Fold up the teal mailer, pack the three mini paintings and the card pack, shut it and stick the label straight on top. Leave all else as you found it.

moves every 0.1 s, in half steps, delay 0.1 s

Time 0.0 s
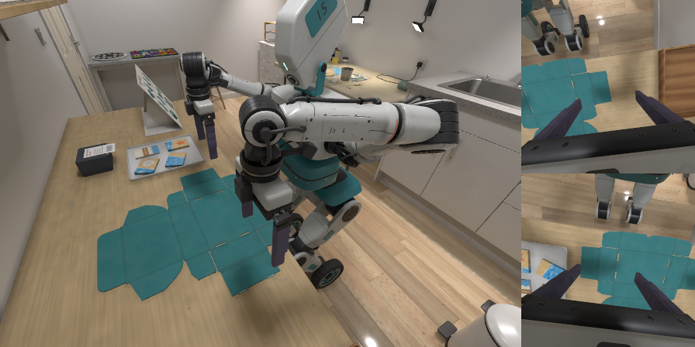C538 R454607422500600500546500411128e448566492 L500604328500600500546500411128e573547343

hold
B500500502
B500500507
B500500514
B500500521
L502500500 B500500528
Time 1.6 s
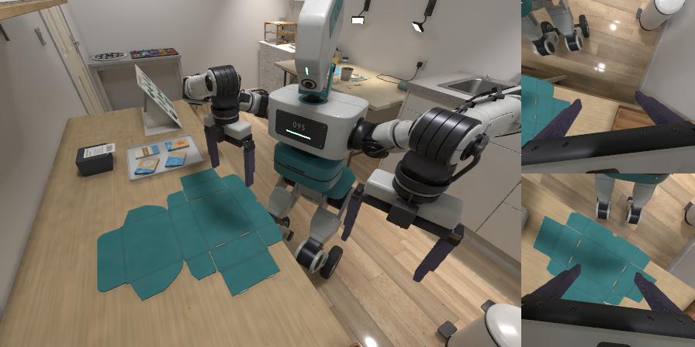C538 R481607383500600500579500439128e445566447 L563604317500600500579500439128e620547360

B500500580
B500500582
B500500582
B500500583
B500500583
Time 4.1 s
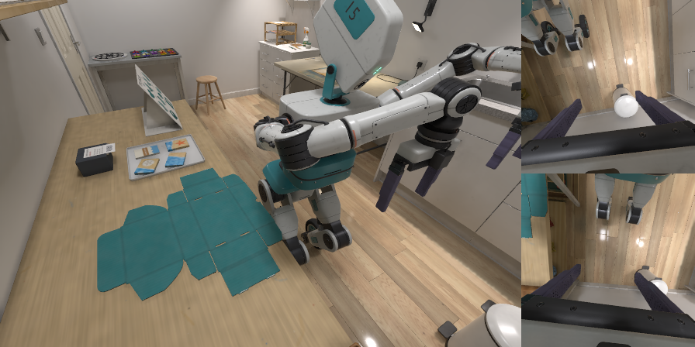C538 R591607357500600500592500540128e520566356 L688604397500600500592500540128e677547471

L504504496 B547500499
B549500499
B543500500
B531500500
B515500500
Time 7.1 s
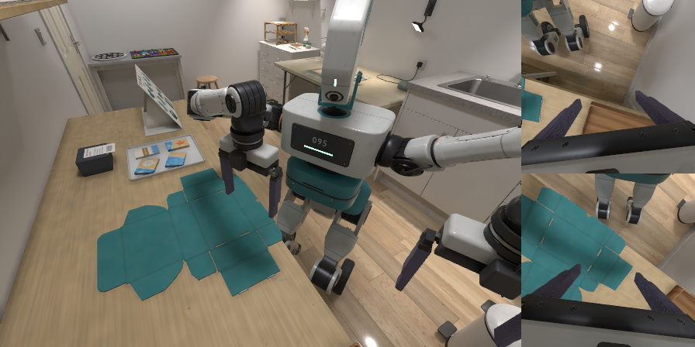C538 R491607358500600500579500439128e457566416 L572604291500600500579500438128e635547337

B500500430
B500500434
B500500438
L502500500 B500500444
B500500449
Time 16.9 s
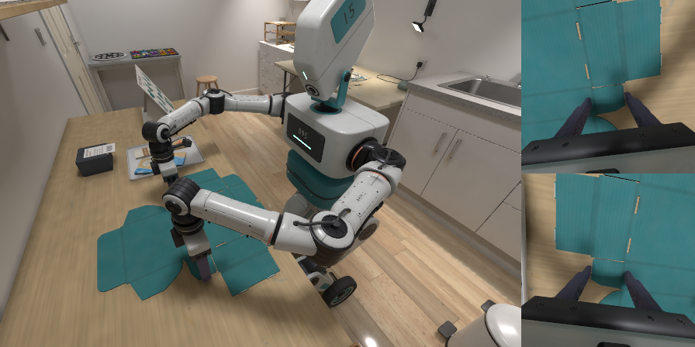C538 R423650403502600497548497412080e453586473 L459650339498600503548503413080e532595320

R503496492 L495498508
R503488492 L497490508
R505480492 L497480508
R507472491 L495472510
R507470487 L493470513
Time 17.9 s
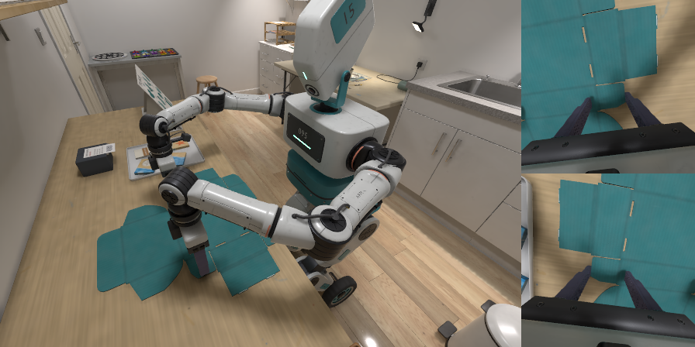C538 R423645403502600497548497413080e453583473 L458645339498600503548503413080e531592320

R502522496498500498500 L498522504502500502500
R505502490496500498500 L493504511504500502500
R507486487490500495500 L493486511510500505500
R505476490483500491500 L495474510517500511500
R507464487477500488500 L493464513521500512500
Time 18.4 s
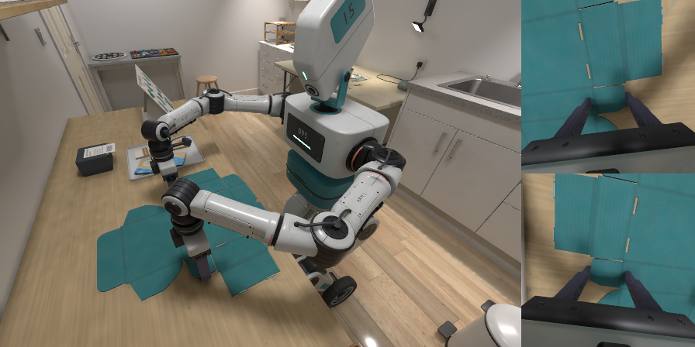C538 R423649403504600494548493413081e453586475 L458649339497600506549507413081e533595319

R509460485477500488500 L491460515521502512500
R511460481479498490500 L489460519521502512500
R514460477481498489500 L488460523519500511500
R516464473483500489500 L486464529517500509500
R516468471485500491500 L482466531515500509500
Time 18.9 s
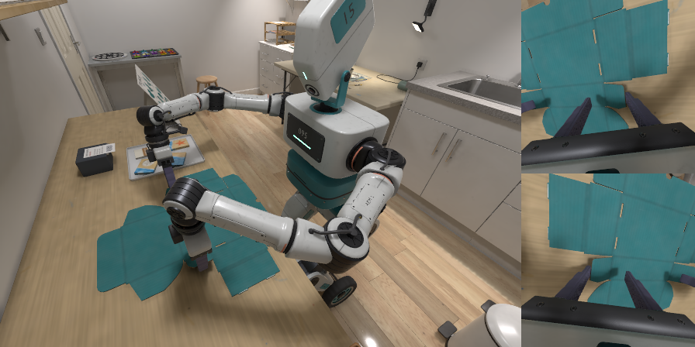C538 R425639400513596476547473416081e452586481 L457639342487596523547527416080e537594316

R519474462490500495500 L479474536513500507500
R523480460492500495470 L477480540510500505470
R519492466492500495500 L483494533508500505500
R512506475490500495460 L486506525508500505460
R510518479490500495460 L490518521508500503460
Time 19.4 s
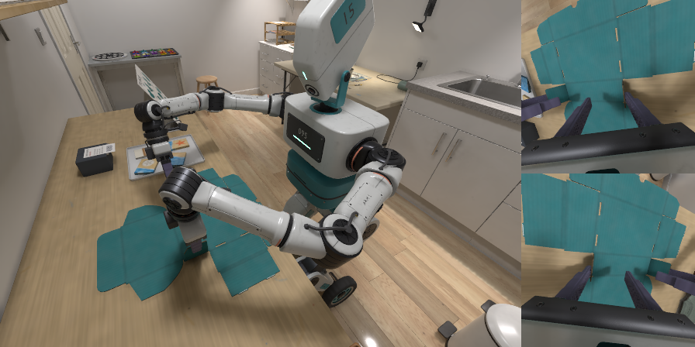C538 R430633391519593467545462419080e452585478 L451633351481592533545538419080e535594318

R512528479492500497466 L488528523508500505460
R516536475492500497500e498516502 L486536527508500505500
R516540471492500495500e498520494 L484540527508500503500
R510546477 L486546523
R509548485 L493548517
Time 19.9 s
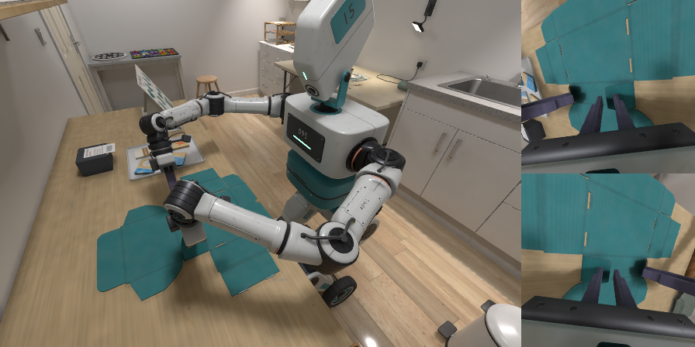C538 R434640384523589460543454422025e452591478 L448640358478589540543546422025e534600318

R514532501 L507532513
R523510516500502500500 L519512517500502500500
R532510526 L528512526
R536510529502502498500 L532510530502502500500
R538510529502502498500 L537510531502504498500
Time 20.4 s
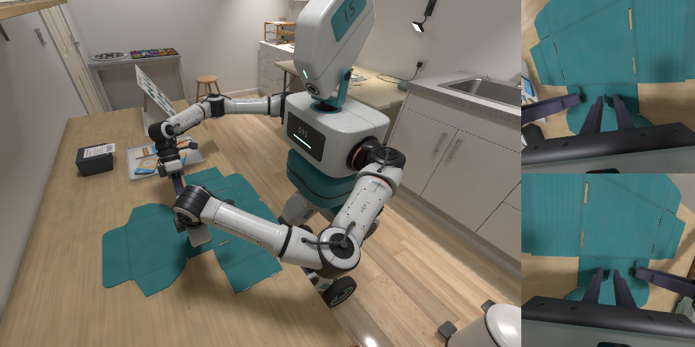C538 R438646385521588458542453423025e451594483 L450646363477589540542546422025e536604317

R540510529502502498500 L537510531
R534510527 L532510530
R528506524 L526506524502502498500
R516486519 L519488509
R501464518502500498500 L513464493502502498500
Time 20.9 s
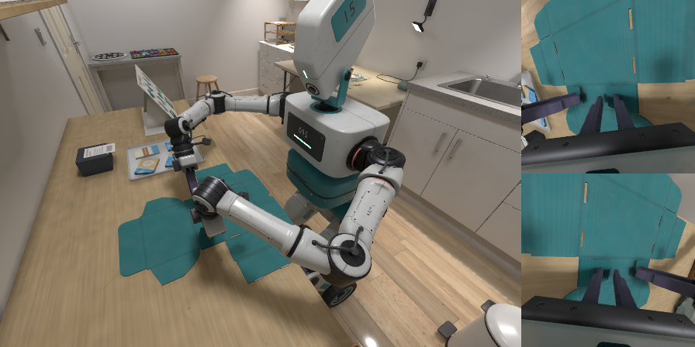C538 R447646392520588458541453422025e452594493 L458646369477589541541546421025e540605314

R490448523504500500500 L512448477498502498500
R485450533506500504500 L516452469494500496500
R481462540510500505500 L519460462489500493500
R479468542515500507500 L523468458485500491500
R481474538517500509500e504466494 L519474462483500491500
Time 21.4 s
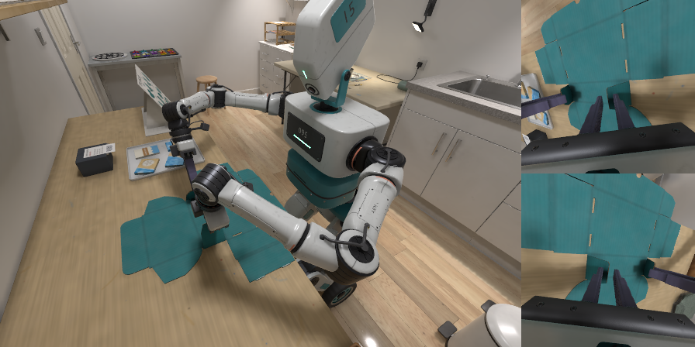C538 R444635400519591462541458419025e452588496 L463635363481591537541542419025e542598313

R484480529517500507500e506466494 L516480469485500493500
R491488517510500503500e504478494 L509488483490500495500
R496496506504500502500e500494494
hold
hold
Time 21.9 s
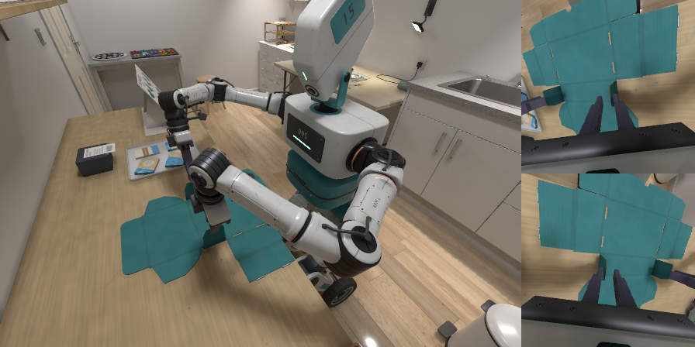C538 R441630406514595472543469415025e453582495 L466630357486595527543531415025e541593313

hold
hold
R522476496500516500507 L502476506502500500475
R548454492498534500522 L505454516506500504500
R575466488496552502500 L513464535515500509500
R591496487496566502536e514460523 L518490555525500512500
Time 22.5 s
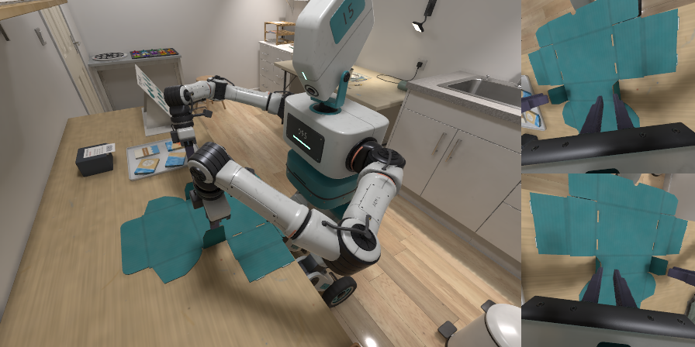C538 R446625405510595470532469411025e454579497 L466626358485594529543533416013e541592313

R597510486498572500500e517446509 L521504563531500514500
R597510488496572498500e517442487 L521502565531500516500
R597512488496572498515e517440463 L521506561529502516500
R596510490496572498500 L519510557529502516500
R596510490496572498515 L518518549527500514500e543538487
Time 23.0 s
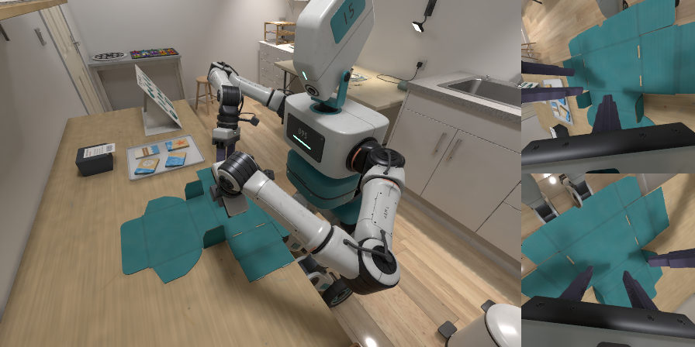C538 R472626402487594468472466410076e458565495 L472625375473581552537558428000e550602308

R598510490496572500500 L515530539519500509500
R600514492498572500509 L513542531
R592528497496564498500 L508556525504500500500
R578546502496550498500e559466403 L506564520502500500500
R553560506498528498500 L505558512
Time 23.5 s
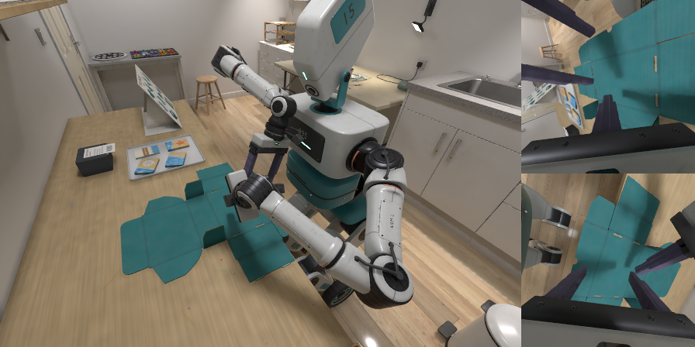C538 R498631400468593480424462447100e471548467 L476635385468571563532570437000e558611306

R529562508500510498500 L505544508
R512538505 L500524506
R504512502 L500508502
hold
hold
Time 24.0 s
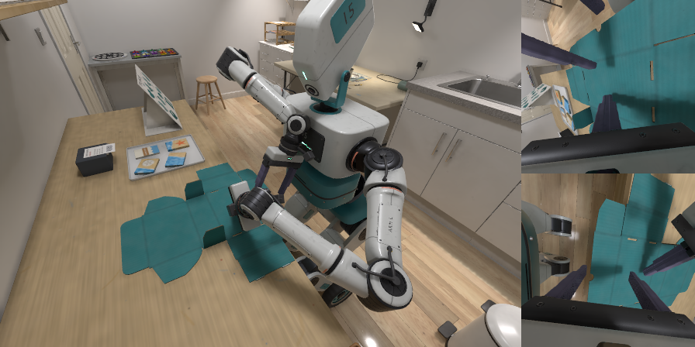C538 R506642401466593483417462458100e476547455 L476644387468571563532571437000e560615307

R498516496 L500514496
R497532492 L500528494
R493530493 L502528496
R492518495 L500518498
R487508493 L500514500
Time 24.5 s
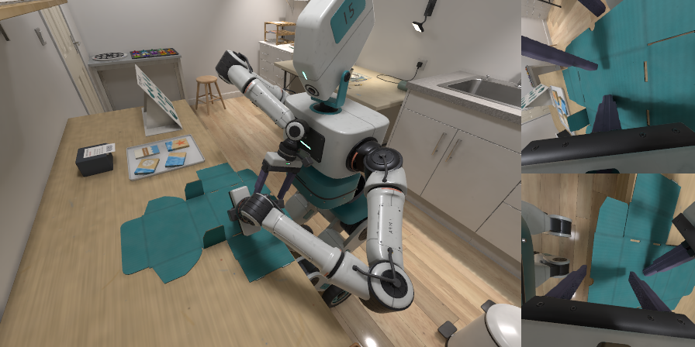C538 R505647400467593483417463458100e476549453 L476648387468570563532571437000e561617307

R483502491
R485492493
R494482496
R494472496
R492468495
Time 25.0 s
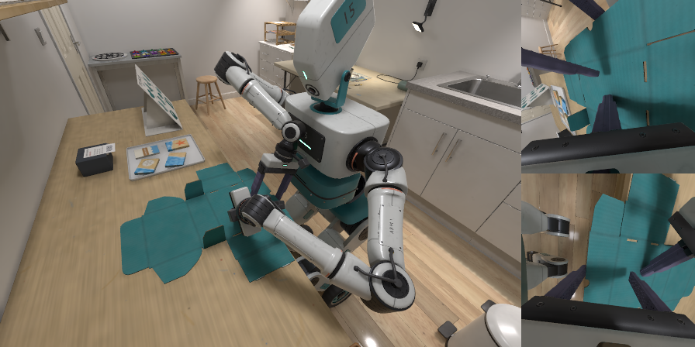C538 R503646399467593483417463457101e474550454 L476648387467570563532571437000e562617307

R485464491
R481462489498500502474
R483466491
R487470493498500500460
R483474491498500500460
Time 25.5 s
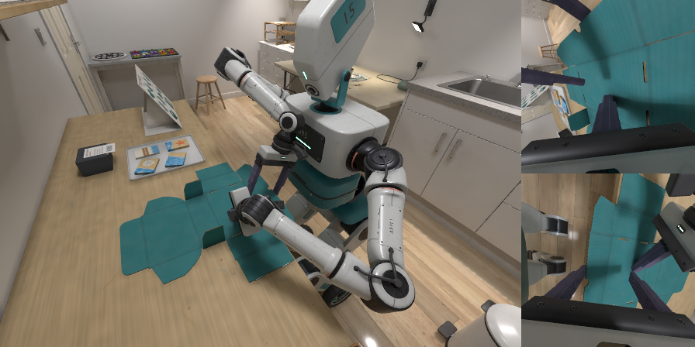C538 R500638397467593483418463457101e474548459 L476648386467570563531571437000e562617307

R475478488498502502460
R469488482498502506460 L504514502
R464498481497500508466
R460510479495500508500e502500500
R460520479495500508492
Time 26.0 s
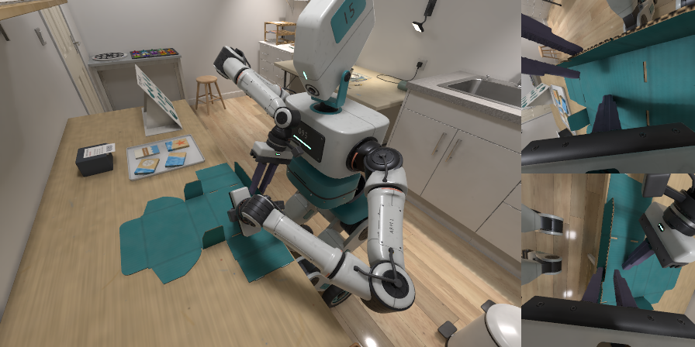C538 R495634394465592482418461458023e473548461 L476648386467570563531571437000e562617307

R467528483495500510500
R475530488495500508500
R483530493
R490530497500500502500
R494532498
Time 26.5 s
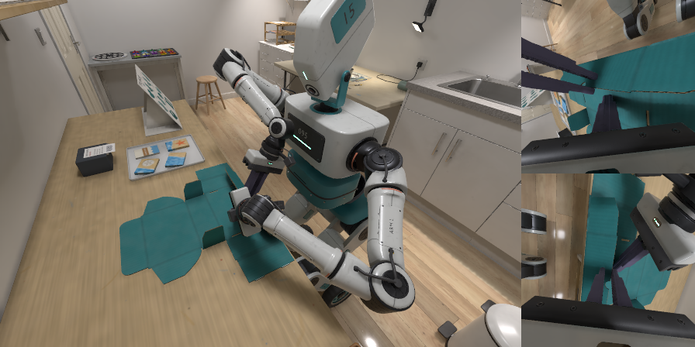C538 R487639390458588478422453460016e472549459 L476648386467570563531571437000e562617307

R496534498
R496536500
R496538500
R498538500
R498538500
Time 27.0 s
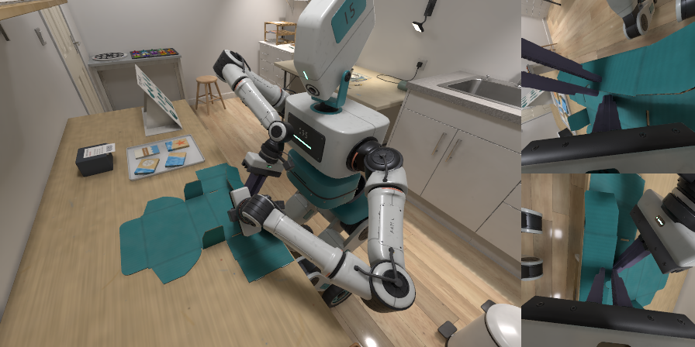C538 R486641390456587477423451460016e472550458 L476648386466570563531571437000e562617307

hold
hold
R502534502
hold
hold
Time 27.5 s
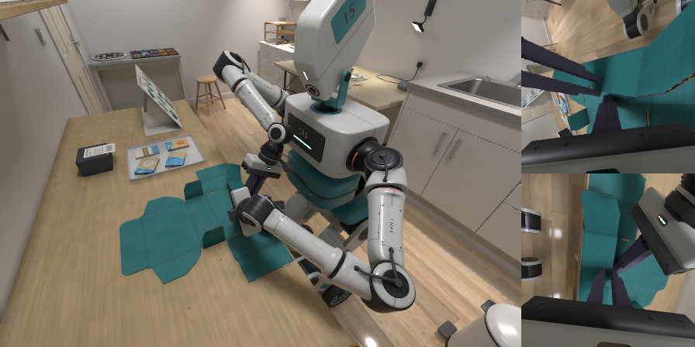C538 R485642389456587478422451460014e472551457 L476648386466570563531571437000e562617307

hold
hold
hold
hold
hold
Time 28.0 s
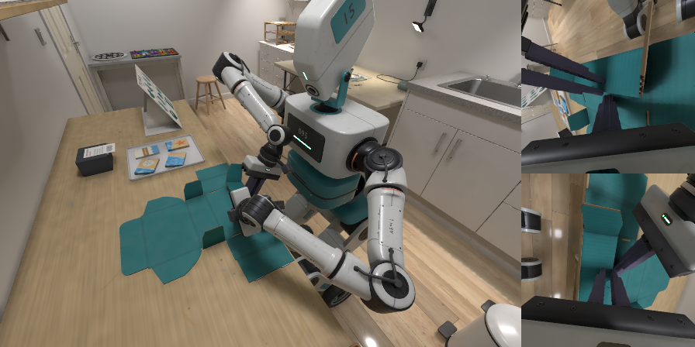C538 R485644389457587478422451460013e472551457 L476648386466570563531571438000e562617307

hold
hold
R506516504
R508506505
R513492507502500496507
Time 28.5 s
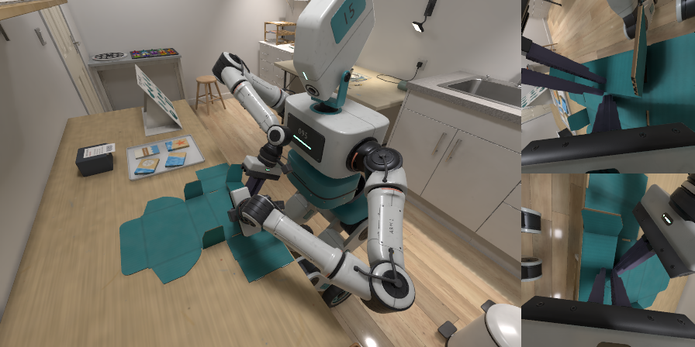C538 R485644389457587478422451460013e472551457 L476648386467570563531571438000e562617307

R517478509504500494500
R519468511504500494511 L506508498496496494512
R521462512503500492500 L515476485484480475500
R531462516505500490505 L526442472470462456525
R538466519507500485500 L527422466464452451500
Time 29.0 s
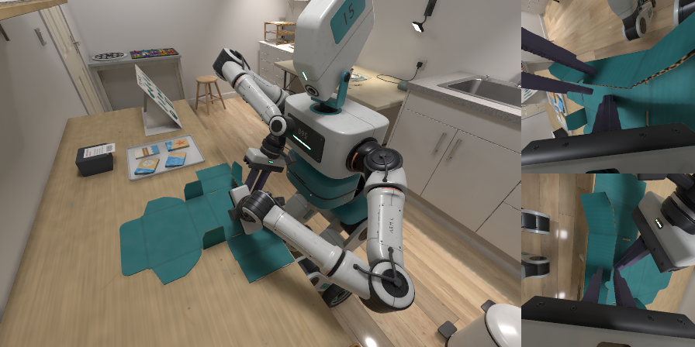C538 R489637392461590480420456459025e472549461 L477647385469575558541566437000e560614306

R538466521509500485500 L533426465464448449520
R522452520505502490500 L538438471470442454500
R502440524503504492510e501480540 L544452476479436464509e471424518
R486458549505512488500 L553464480488430475500
R476486576505520484510 L561474481492426481508
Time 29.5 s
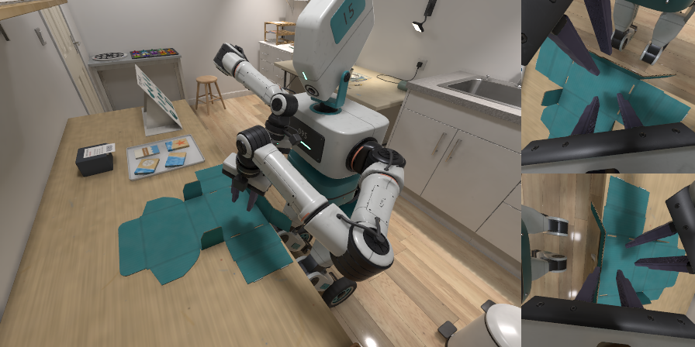C538 R496624397471594485415467458041e472545467 L487629377486597521589522460043e545590311

R471502589506522479500 L563486483495422484500
R469504593506524479509 L563492487495422484508
R471504593506524479500 L565496487495422484500
R471504593508524479509e490534597 L565496489495422484509e524468496
R471504591508524479500e497536594 L565496489495422484500e524466498
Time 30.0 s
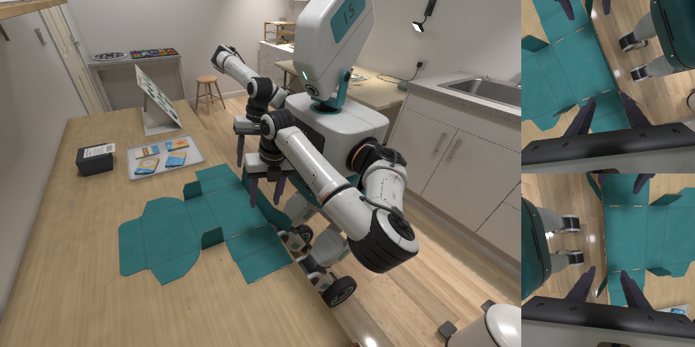C538 R488623421487599494404485476060e465552493 L504624372491599507595507530059e551581309

R473506584509522481500e501538588 L561498489495426484500
R481522558505514488500 L542516493497448488500
R490534527504506496500 L522532496498474494500
R497526508 L510524497500490496500
L502508500
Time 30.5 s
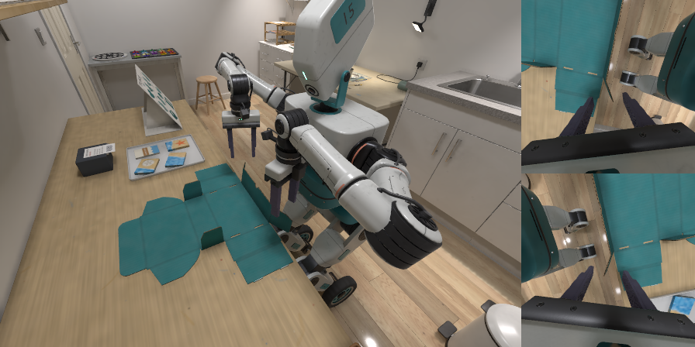C538 R482627438500600499400500490069e464562512 L517627370499600500566501575069e556577308

L500500500500500500500
hold
hold
hold
R496532498500500500497 L496532500500500500497
R492560499500500500468 L492562499500500500467
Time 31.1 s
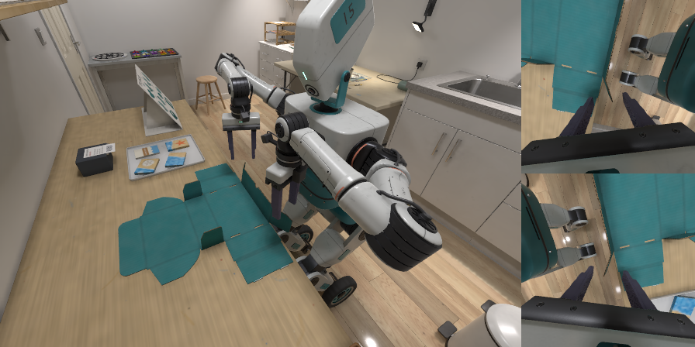C538 R482628439500600500400500491069e464562512 L518628370500600500565500576069e556577308

R494566498 L494566496
R498552498 L498552498
R500530500 L498530500
hold
L500500500
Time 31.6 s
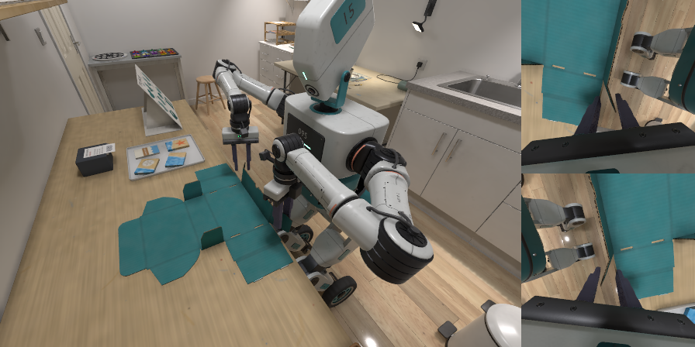C538 R481642438500600500400500490037e461568510 L516642370500600500565500576036e555584306

R500500498500500500464 L500500500500500500464
L500500500
R500500500
hold
hold
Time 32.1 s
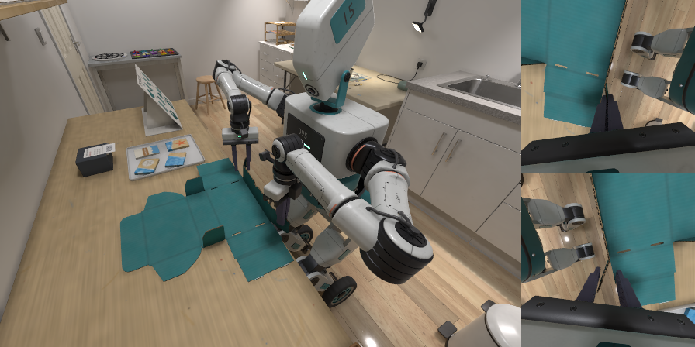C538 R481642438500600500400500491037e461568510 L516642370500600500565500576002e555584306

hold
hold
hold
hold
hold
R477500492500456496500e496510504 L479502486500546502500
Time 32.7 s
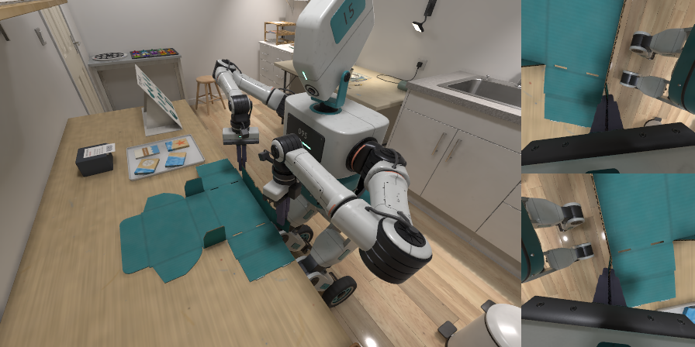C538 R481642438498600500400498490002e461567510 L516642370501600500566499576002e555584307

R457500483500410496500e492518497 L460502473500590502500
R458500477500392498500e489520487 L456502477500606502500
R468500474498390500500e489518485 L461502489500608502500
R473500468498392502500 L462504499502612500500
R479498464496392502500 L462504507502612498500e471508512
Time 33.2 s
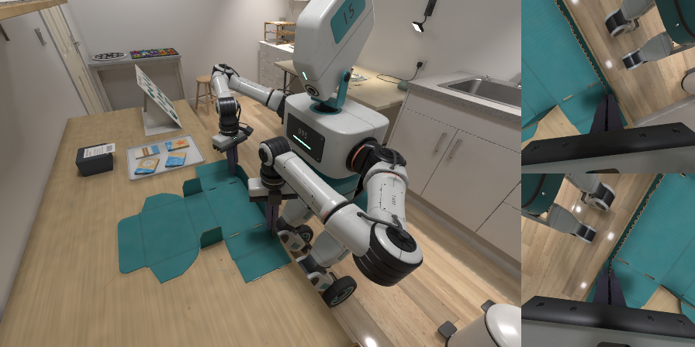C538 R472642433502600501441502419002e458571507 L507642365499600499600501501002e553588307

R487498459496390502500 L465504515502610498500
R495498458494390504500 L470504520500608496500
R503498458492392505500e492508471 L476504528500610494500
R511496459490392503500e496502472 L483504533500610494500
R519494462490390501500e496506476 L489506537498608494500e464486525
